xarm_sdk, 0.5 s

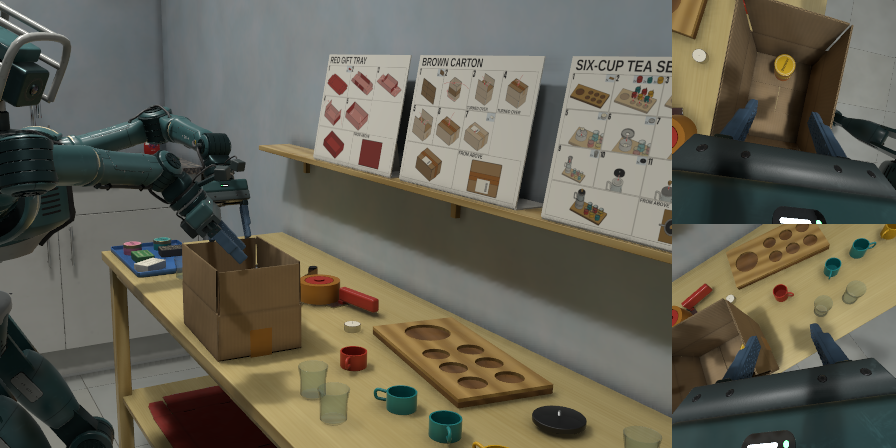R 507 -257 252, 67 0 -74, -1 -100 -1, 70. L 496 -7 226, 14 -44 -89, -96 -29 0, 71. Base. Camera 462 -1701 616, 16 96 -21, 99 -16 1
right.set_servo_cartesian([507.5, -257.4, 251.5, -179.5, -41.9, -0.7])
right.set_gripper_position(544)
left.set_servo_cartesian([495.8, -6.8, 226.3, -179.7, -27.3, -73.0])
left.set_gripper_position(550)
base.move(0.0, 0.0, 0.0)

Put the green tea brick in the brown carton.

right.set_servo_cartesian([507.5, -257.2, 251.6, -179.6, -41.9, -0.6])
left.set_servo_cartesian([442.7, 132.6, 226.5, -180.5, -24.7, -72.4])
